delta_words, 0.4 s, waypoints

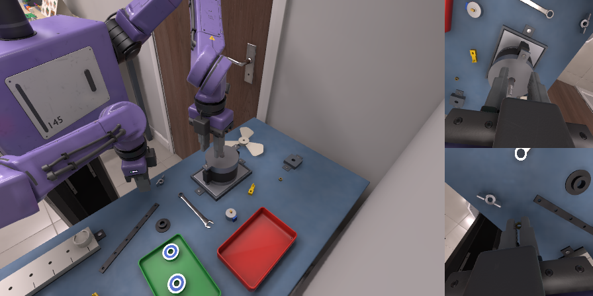R -202 491 381, 0 100 0, 24 0 -97, 9. L -22 402 432, 1 100 0, -84 0 54, 32. Base. Camera 544, 1 68 73, 100 -1 0

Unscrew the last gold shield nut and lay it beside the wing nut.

R left 14 down 40 near 1 tipaway 0 close 9 L left 19 down 54 near 16 cw 13 B500500500
